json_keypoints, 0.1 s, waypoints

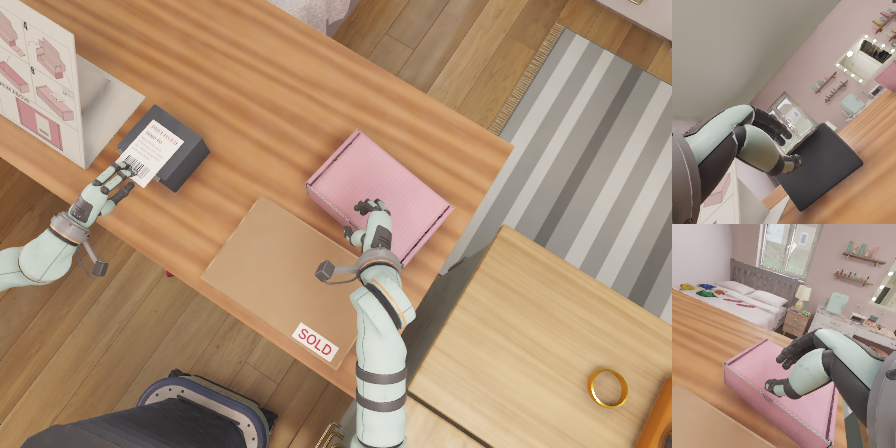R 668 -213 157, 21 51 -84, 98 -14 15, 26, tips 13 20 105, 17 59 106, 4 59 105. L 596 200 79, 83 -19 -53, -52 12 -85, 25, tips 13 -21 104, 18 -58 105, 3 -58 105. Base. Camera 446 -252 976, 24 8 -97, 39 -92 2
{"right": {"points": [643.1, -273.9, 257.9, 645.2, -209.9, 153.8, 690.5, -216.5, 160.9], "thumb": [12.9, 20.0, 104.7], "index": [17.4, 59.0, 105.6], "middle": [3.7, 59.0, 105.4]}, "left": {"points": [497.0, 223.5, 142.5, 584.4, 203.0, 59.7, 607.7, 197.7, 97.8], "thumb": [12.6, -20.7, 104.2], "index": [17.9, -58.3, 104.9], "middle": [3.3, -58.4, 105.1]}, "base": [0.0, 0.0, 0.000]}

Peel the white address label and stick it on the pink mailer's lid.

{"right": {"points": [642.2, -274.8, 257.8, 644.1, -210.4, 153.9, 690.3, -217.3, 161.2], "thumb": [12.5, 19.0, 104.3], "index": [17.5, 58.9, 105.4], "middle": [3.7, 59.1, 105.3]}, "left": {"points": [509.0, 220.9, 142.1, 596.6, 200.5, 59.7, 619.4, 195.3, 97.0], "thumb": [12.8, -20.7, 104.1], "middle": [3.3, -58.0, 104.9]}, "base": [-0.1, 0.0, 0.000]}
